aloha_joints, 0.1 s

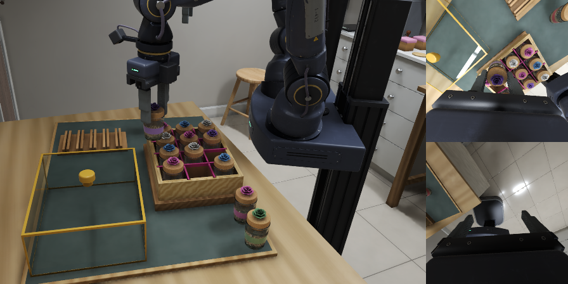R joints -12 13 11 91 -21 85 26, 414 -164 1124, 0 0 -100, 0 -100 0, 110. L joints 0 13 -28 89 -12 70 -51, 409 433 1040, 1 0 -100, -46 -89 0, 44. Torso joints 510. Base. Camera 266 1158 1384, 2 -87 -48, -100 -6 7
[0.007, 0.230, -0.480, 1.559, -0.218, 1.217, -0.888, 0.40, -0.208, 0.222, 0.183, 1.589, -0.363, 1.481, 0.450, 1.00, 0.510, 0.000, 0.000, 0.000]

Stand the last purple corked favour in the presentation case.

[0.042, 0.102, -0.509, 1.658, -0.265, 1.218, -0.951, 0.32, -0.208, 0.222, 0.183, 1.589, -0.364, 1.480, 0.451, 1.00, 0.510, 0.000, 0.000, 0.000]
